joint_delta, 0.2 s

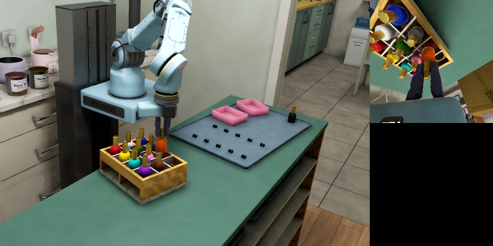R joints 21 50 -37 74 9 78 -41, 531 -400 1032, 0 0 -100, 66 75 0, 14. Torso joints 580. Base. Camera 1105 -1252 1524, -47 78 -41, 84 54 7

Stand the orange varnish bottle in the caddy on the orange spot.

R502514508514520467505486
